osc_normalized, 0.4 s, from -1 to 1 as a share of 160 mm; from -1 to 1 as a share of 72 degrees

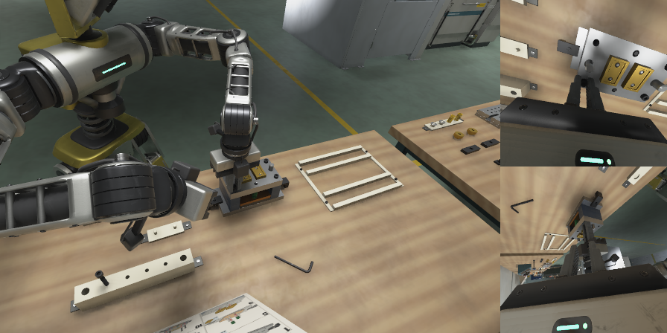R 500 -180 239, 0 69 -72, -100 0 0, 21. L 491 -36 108, 0 0 -100, 60 80 0, 12. Base. Camera 696 -438 627, -27 66 -70, 89 45 8

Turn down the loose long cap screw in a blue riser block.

[0.000, 0.000, 0.000, 0.000, 0.000, 0.000, 0.62, -0.001, -0.002, -0.001, 0.000, 0.000, -0.718, 1.00, 0.000, 0.000, 0.000]
